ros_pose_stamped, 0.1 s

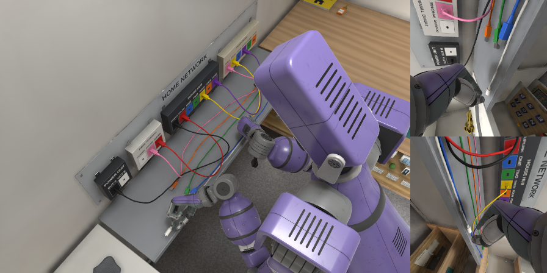R 406 -251 45, -3 -78 -63, 100 -4 0, 8, tips 15 30 125, 15 63 125, 7 43 75, -10 40 66. L 416 230 45, -6 77 -63, -100 -8 1, 0, tips 15 -38 125, 16 -56 125, 6 -44 75, -10 -41 66. Base. Camera 100 455 1077, 35 -45 -82, -82 -58 -3
right_pose: {position: {x: 0.4063, y: -0.2511, z: 0.0454}, orientation: {x: 0.652, y: 0.624, z: -0.312, w: 0.298}}
right_gripper: {position: 0.0081}
right_thumb: {thumb_x: 0.0146, thumb_y: 0.0301, thumb_z: 0.1247}
right_index: {index_x: 0.0154, index_y: 0.0629, index_z: 0.1251}
right_middle: {middle_x: 0.0067, middle_y: 0.0434, middle_z: 0.0745}
right_ring: {ring_x: -0.0099, ring_y: 0.0405, ring_z: 0.0661}
left_pose: {position: {x: 0.4164, y: 0.2304, z: 0.0451}, orientation: {x: -0.662, y: 0.614, z: 0.317, w: 0.290}}
left_gripper: {position: 0.0000}
left_thumb: {thumb_x: 0.0148, thumb_y: -0.0381, thumb_z: 0.1246}
left_index: {index_x: 0.0161, index_y: -0.0558, index_z: 0.1254}
left_middle: {middle_x: 0.0058, middle_y: -0.0435, middle_z: 0.0747}
left_ring: {ring_x: -0.0099, ring_y: -0.0406, ring_z: 0.0661}
base: {forward: 0.0000, left: 0.0000, turn_left: 0.000}

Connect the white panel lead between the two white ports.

right_pose: {position: {x: 0.4103, y: -0.2532, z: 0.0425}, orientation: {x: 0.650, y: 0.622, z: -0.315, w: 0.301}}
right_gripper: {position: 0.0084}
right_thumb: {thumb_x: 0.0147, thumb_y: 0.0300, thumb_z: 0.1247}
right_index: {index_x: 0.0153, index_y: 0.0629, index_z: 0.1251}
right_middle: {middle_x: 0.0066, middle_y: 0.0435, middle_z: 0.0747}
right_ring: {ring_x: -0.0099, ring_y: 0.0404, ring_z: 0.0662}
left_pose: {position: {x: 0.4184, y: 0.2275, z: 0.0432}, orientation: {x: -0.660, y: 0.613, z: 0.320, w: 0.293}}
left_gripper: {position: 0.0001}
left_thumb: {thumb_x: 0.0148, thumb_y: -0.0360, thumb_z: 0.1246}
left_index: {index_x: 0.0161, index_y: -0.0568, index_z: 0.1254}
left_middle: {middle_x: 0.0057, middle_y: -0.0435, middle_z: 0.0748}
left_ring: {ring_x: -0.0099, ring_y: -0.0406, ring_z: 0.0664}
base: {forward: 0.0000, left: -0.0002, turn_left: 0.000}
